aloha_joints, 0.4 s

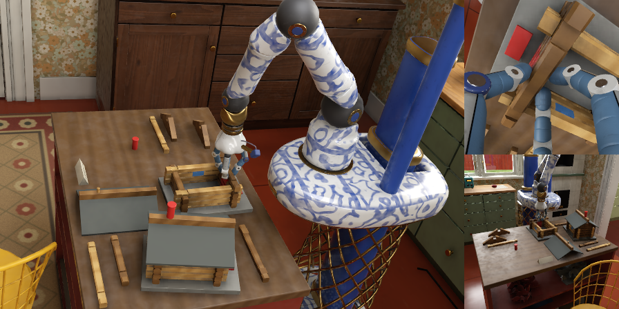R joints -13 35 -39 142 54 24 -74, 302 -107 94, -8 1 -100, 100 1 -8, 19, tips 0 -20 147, 12 10 145, -14 10 144. Torso joints 545. Base. Camera 878 1086 1077, -36 -74 -57, -93 32 17
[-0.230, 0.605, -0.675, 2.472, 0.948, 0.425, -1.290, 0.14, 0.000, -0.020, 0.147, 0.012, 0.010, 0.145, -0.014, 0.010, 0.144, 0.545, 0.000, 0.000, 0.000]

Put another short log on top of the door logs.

[-0.220, 0.623, -0.661, 2.465, 0.955, 0.423, -1.293, 0.03, 0.000, -0.015, 0.145, 0.011, 0.006, 0.144, -0.013, 0.008, 0.144, 0.546, 0.000, 0.000, 0.000]
